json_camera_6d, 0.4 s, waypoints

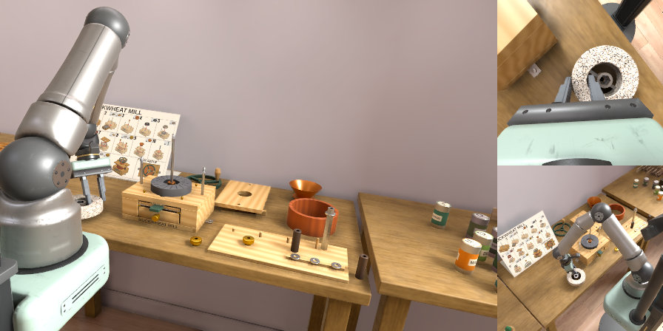R -464 102 1074, 18 98 1, -73 14 -67, 31. Base. Camera 499, 10 -95 -30
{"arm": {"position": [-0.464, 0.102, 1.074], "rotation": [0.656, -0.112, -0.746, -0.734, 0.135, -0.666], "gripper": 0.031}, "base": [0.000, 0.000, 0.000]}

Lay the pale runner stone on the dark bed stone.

{"arm": {"position": [-0.380, -0.032, 1.043], "rotation": [0.587, -0.100, -0.803, -0.797, 0.102, -0.595], "gripper": 0.000}, "base": [0.000, 0.000, 0.000]}
